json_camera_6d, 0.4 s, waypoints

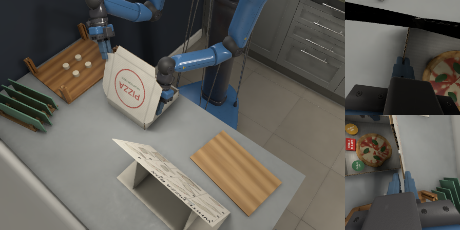R -278 -250 1235, 13 93 34, -56 36 -75, 13. L -66 -16 1298, -19 81 56, -78 -47 41, 3. Base. Camera 1109, -1 -56 -83
{"right": {"position": [-0.278, -0.250, 1.235], "rotation": [0.817, 0.094, -0.569, -0.561, 0.358, -0.746], "gripper": 0.013}, "left": {"position": [-0.066, -0.016, 1.298], "rotation": [-0.594, 0.356, -0.721, -0.781, -0.469, 0.413], "gripper": 0.003}, "base": [0.000, 0.000, 0.000]}

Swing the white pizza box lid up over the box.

{"right": {"position": [-0.278, -0.251, 1.234], "rotation": [0.816, 0.094, -0.570, -0.562, 0.358, -0.746], "gripper": 0.012}, "left": {"position": [-0.066, -0.015, 1.299], "rotation": [-0.596, 0.355, -0.720, -0.782, -0.462, 0.419], "gripper": 0.000}, "base": [0.000, 0.000, 0.000]}
